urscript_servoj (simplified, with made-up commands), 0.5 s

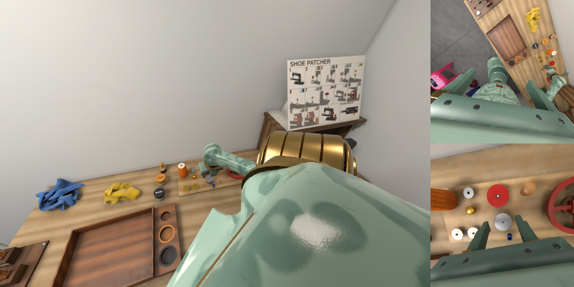R joints -11 34 8 107 56 -98 74, 340 -453 821, 21 -15 -97, -64 -76 -2, 56. L joints 140 12 -100 76 -91 126 -160, 410 38 1367, 0 0 -100, 0 -100 0, 110. Torso joints 404. Base. Head -60 42. Camera 86 -73 1448, 37 -64 -67, -87 -50 0
right: servoj([-0.1921, 0.5994, 0.1366, 1.8653, 0.9707, -1.7105, 1.2892])
right: rq_move(125)
left: servoj([2.4367, 0.2143, -1.7535, 1.3333, -1.5889, 2.1906, -2.7936])
left: rq_move(0)
set_torso([0.404])
set_base([0.000, 0.000, 0.0000])
set_head([-1.0472, 0.7321])

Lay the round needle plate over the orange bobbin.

right: servoj([-0.1921, 0.5730, 0.0974, 1.7918, 0.8816, -1.5953, 1.2290])
set_base([0.000, 0.000, 0.0001])
